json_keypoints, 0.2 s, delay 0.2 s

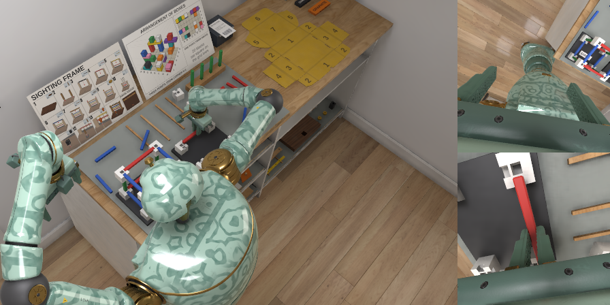R 295 -538 80, 1 0 -100, 96 -28 1, 11. L 326 123 556, 0 0 -100, 0 -100 0, 110. Base. Camera -213 461 1612, 19 -53 -83, -89 -45 9
{"right": {"points": [294.1, -538.0, 199.7, 280.0, -533.6, 79.6, 309.6, -542.1, 79.8]}, "left": {"points": [326.3, 123.2, 676.0, 325.8, 58.1, 556.1, 325.7, 188.1, 555.9]}, "base": [0.0, 0.0, 0.000]}

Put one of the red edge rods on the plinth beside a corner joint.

{"right": {"points": [293.6, -538.4, 187.4, 284.6, -535.4, 67.3, 304.0, -541.0, 67.5]}, "base": [0.0, -0.1, 0.000]}
